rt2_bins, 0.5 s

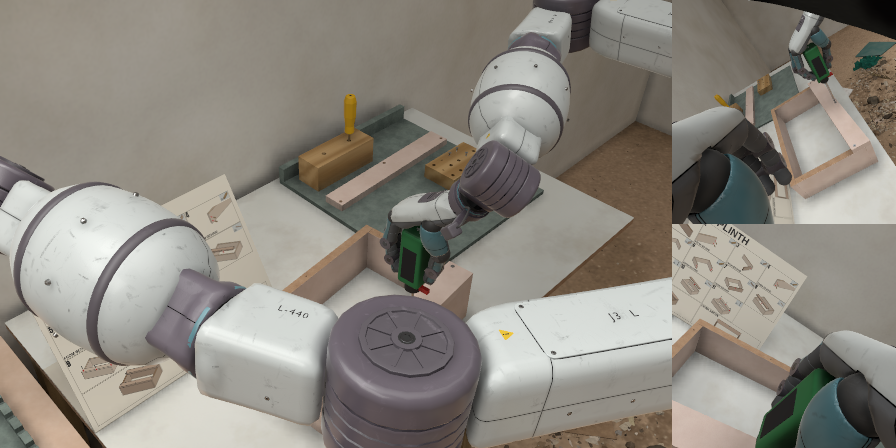R 537 89 269, -1 2 -100, 97 -24 -1, 35, tips 17 30 153, 34 84 154, 10 87 154. L 747 474 407, 0 0 -100, 8 100 0, 51, tips 21 -22 153, 30 -93 155, 6 -93 155. Base. Camera 190 902 1078, 40 -66 -63, -85 -52 0

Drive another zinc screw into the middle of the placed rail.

0 127 128 126 128 128 128 211 128 128 128 128 128 128 128 128 128 128 128 128 128 128 128 146 128 128 128 128 128 128 128 128 128 128 128 128
